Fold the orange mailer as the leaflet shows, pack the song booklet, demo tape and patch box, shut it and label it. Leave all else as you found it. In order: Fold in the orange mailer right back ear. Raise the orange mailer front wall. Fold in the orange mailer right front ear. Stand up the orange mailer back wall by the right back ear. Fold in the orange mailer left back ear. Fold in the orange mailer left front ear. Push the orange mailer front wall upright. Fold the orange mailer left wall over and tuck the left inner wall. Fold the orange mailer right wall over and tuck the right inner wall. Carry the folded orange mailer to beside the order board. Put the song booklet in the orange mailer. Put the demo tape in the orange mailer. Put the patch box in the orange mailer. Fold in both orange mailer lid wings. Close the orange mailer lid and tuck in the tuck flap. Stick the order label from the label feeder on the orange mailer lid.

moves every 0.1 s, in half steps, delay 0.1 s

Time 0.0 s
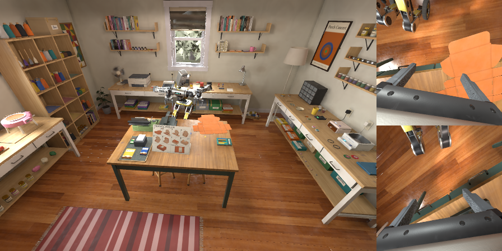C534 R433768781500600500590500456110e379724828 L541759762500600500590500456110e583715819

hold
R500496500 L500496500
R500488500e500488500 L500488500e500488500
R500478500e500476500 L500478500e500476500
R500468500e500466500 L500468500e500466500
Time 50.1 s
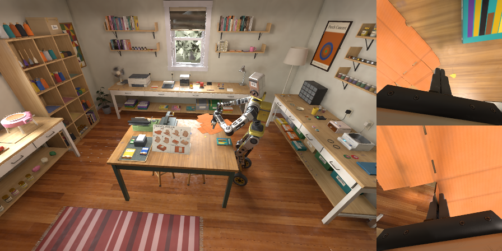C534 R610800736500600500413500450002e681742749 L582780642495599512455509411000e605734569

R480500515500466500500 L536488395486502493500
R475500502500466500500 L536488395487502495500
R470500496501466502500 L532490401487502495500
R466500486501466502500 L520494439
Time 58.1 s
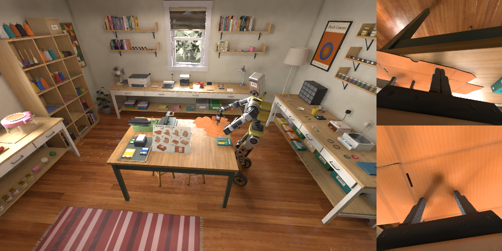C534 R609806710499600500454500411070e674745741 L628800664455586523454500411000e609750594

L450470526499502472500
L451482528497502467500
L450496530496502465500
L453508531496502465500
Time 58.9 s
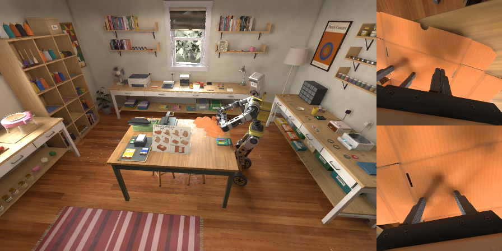C534 R609806710499600500454500411070e674745741 L609798676498598518454515412000e601739594

L500502500500500500500
L500502500
hold
hold
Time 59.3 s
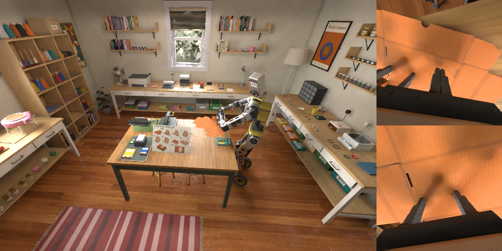C534 R609806710499600500454500411070e674745741 L608798676501599517455516412000e601739595

hold
L503498497
L523484483
L547470467
L558480462e501496471
L555500466
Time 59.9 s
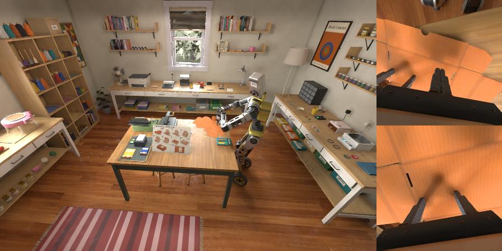C534 R609806710499600500454500411070e674745741 L614795673501598517454516412000e601739592

L538508477
L519506489
L507504497
L504502498
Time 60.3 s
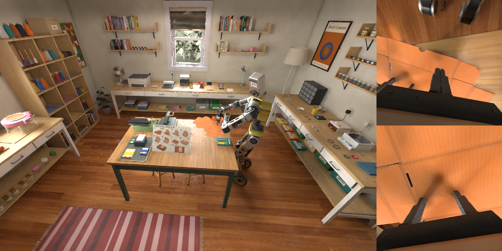C534 R609806710499600500454500411070e674745741 L622795667501598517455516412000e602740588

hold
hold
hold
R508500499
R515478500500500500494 L493502503500500500540
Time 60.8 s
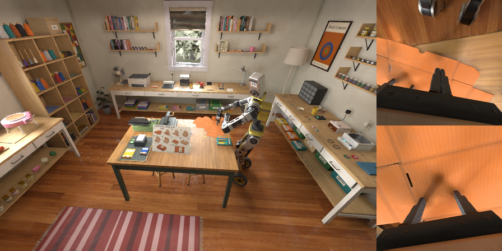C534 R609806710499600500454500411070e674745741 L623795667501599517455516412000e602740588

R534458494503500507500 L470500517496502500540
R557452486508500514500 L447500534489502500540
R575470481510500518494 L433502542487502501531
R581486476510502518500e559506531 L431502543490502502500
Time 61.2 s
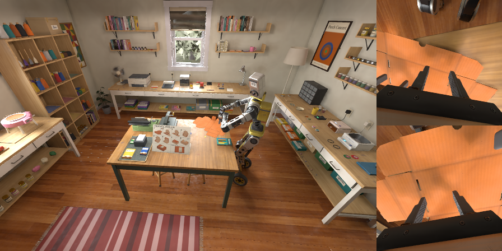C534 R617799708494600503454500411064e680745746 L617795671501599513454512412049e601739593

R584496473510502518494 L433506542490502502500
R584498473510500518500 L435512541489502500500
R586500472510500518494 L439526541489502500500
R587504469510502518500 L451538538490502502500
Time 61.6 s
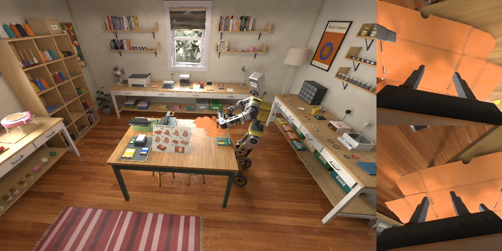C534 R635797703480597510453500412052e693747751 L602797680501600505452505412070e600736605

R577524471510502518494 L472540525
R560546477510502518500e541524489 L491536508
R529568487510500518494 L500534500
R503574501509500516500 L500528500
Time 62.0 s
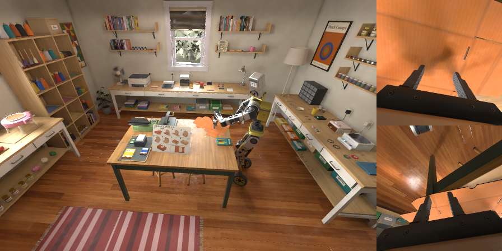C534 R651802697467593518452500412040e704752750 L595805685500600500452500413070e602738614

R481548512507500510494 L500520500
R470516517 L500520500500500500500
R479492511502500504494
R496480502502500506500
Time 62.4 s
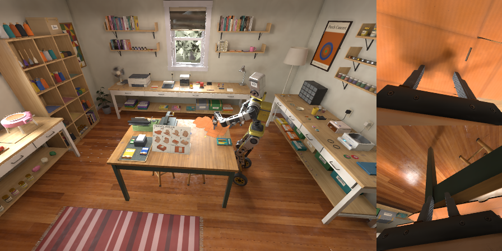C534 R649812698460589522452500412028e706754748 L595806685500600500452500412070e603738615

R500472500504500509494
R498470501504500509500e495496504
R494472502504500505494 Le500500500
R489472505
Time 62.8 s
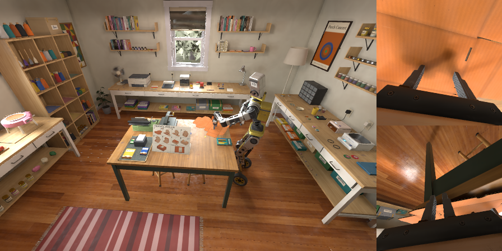C534 R649807698455586524452500412016e706754749 L595806685500600500452500412070e603738615

R483470507499500498497 L501520497
R476468510496500495500
R462464518491500493497
R450458526483500492500
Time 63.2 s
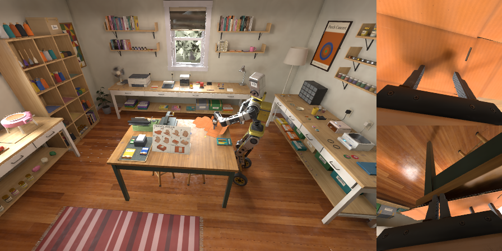C534 R647801700457587524452501412005e704752750 L595806686499600500452500412070e602737615

R445466528477498486500
R443480529474498481500
R440494528473498479500
R441506525473496479500
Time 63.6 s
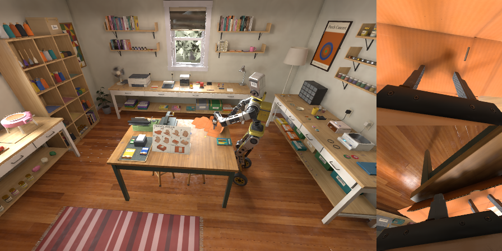C534 R637795705467594510452493413000e700745755 L595806686499600501452500412070e602737615

R446520521474496476500e466484502
R451528519477496477500
R466518512486498487500
R485508506
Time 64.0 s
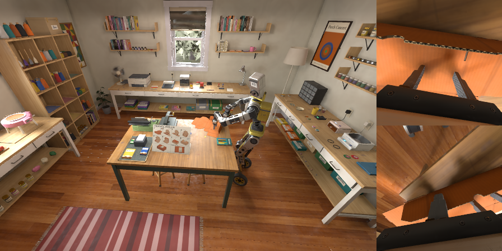C534 R627798709484598492452485413000e694742756 L595806686499600501452500412070e602737615

hold
hold
hold
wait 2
R500500500
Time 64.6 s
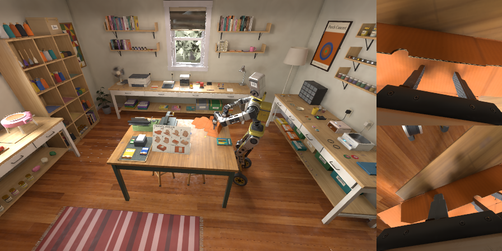C534 R625798709486598489453484413000e693742755 L595806686499600501452500412070e602737615

R525486492
R552472480
R562482473
R560500472
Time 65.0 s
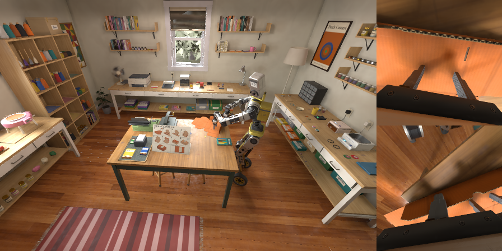C534 R631795707486598490452484413000e696741757 L595806686499600501452500412070e602737615

R541508480
R519506489
R507504495
R504502498
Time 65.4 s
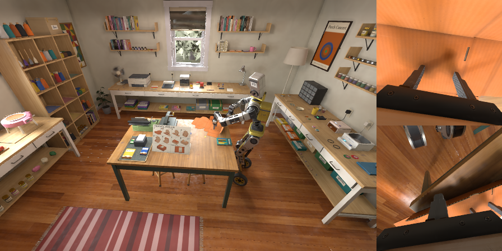C534 R640795703485598490452484414000e701742758 L595806686499600501452500412070e602737615

R502500499
hold
hold
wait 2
R503504488511500504500 L507518491499504498500
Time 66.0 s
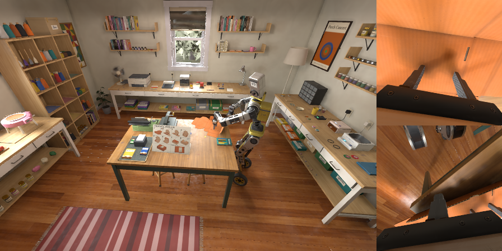C534 R641795703486598490452484414000e701743758 L595806686499600501452500412070e602737615

R508504477520500511500 L510518489499506498500
R512504471524500516500 L512516486499508498500
R512504471524500516500 L513516486499508498500
R511504469523502514500 L513516486499508498500
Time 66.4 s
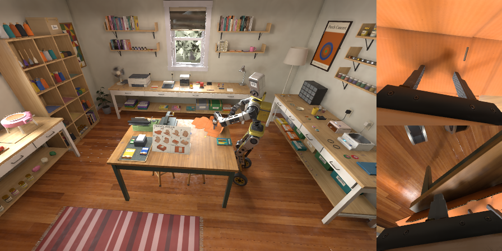C534 R642796699479598501453491412000e699746755 L595806685499600501449500414069e602737614

R508502473523502514500e471522469 L513514486499506498500
R505502482515500509500 L510514487
L507514491499502498500
hold
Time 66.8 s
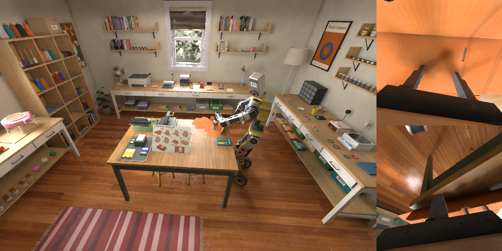C534 R644797693470594516453500412000e694750749 L597806684499600501445500416069e602737613

hold
R486502517503494507500 L501520497
R472502532505490517500 L500526500
R467502536505490517500 L498528501
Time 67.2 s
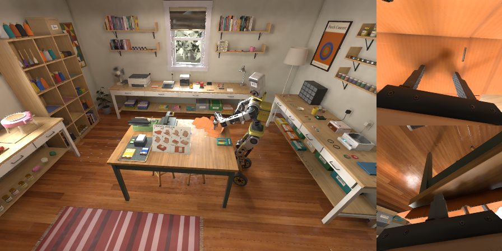C534 R642797696465592517456500410000e695750749 L597806684499600501445500417069e602737613

R465498535501492513500
R461490530494494501500
R459484522484498489500
R455488517481498482500
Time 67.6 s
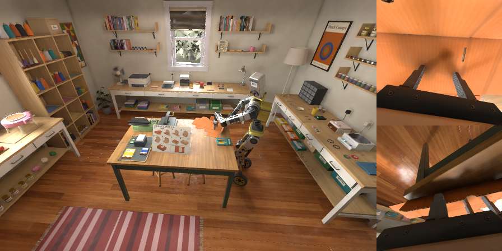C534 R635795702460591513460496408000e698745754 L597806684500600500445500417069e602737613

R451496519480498478500e472472510
R449504518478498479500
R451512517478498479500
R456522514482496477500
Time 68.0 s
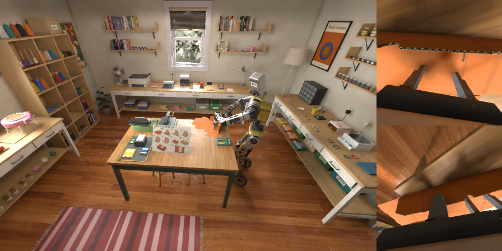C534 R626795705474597498460488409000e692740756 L597806684500600500445500417069e602737614

R460528513484496478500
R475522507489498485500
hold
R492510501
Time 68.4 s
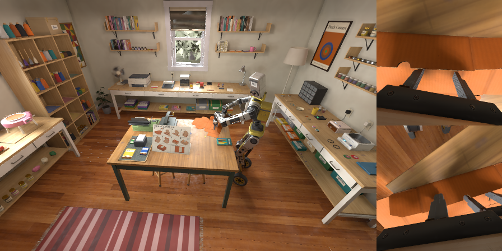C534 R620798707488599488460484410000e686739754 L596806684499600500445500416070e602737614

hold
hold
hold
hold
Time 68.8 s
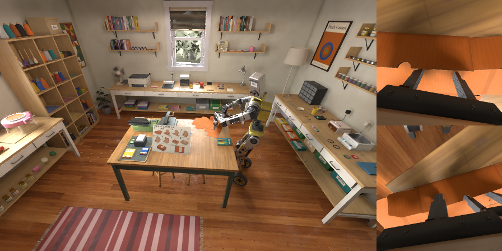C534 R620798707488599488460484410000e686739754 L596806684499600500445500416070e602737614

hold
hold
R497504499
R523488492
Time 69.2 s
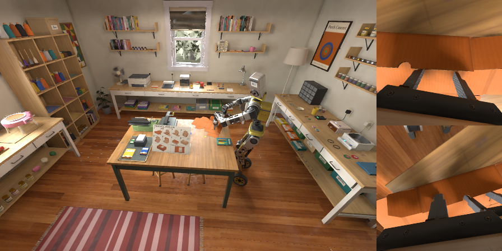C534 R620798707488599488460484410000e686740754 L596806684499600500445500416070e602737614

R549474483
R567486478
R563502479
R543510484
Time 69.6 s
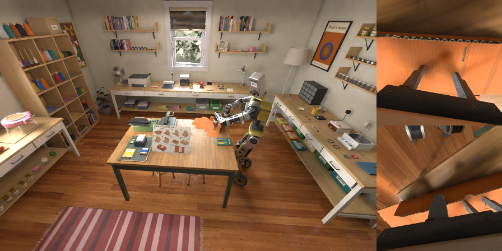C534 R631794704487598488460484410000e691739757 L596806684499600500445500416070e602737614

R520506491
R507504497
R503504501
hold
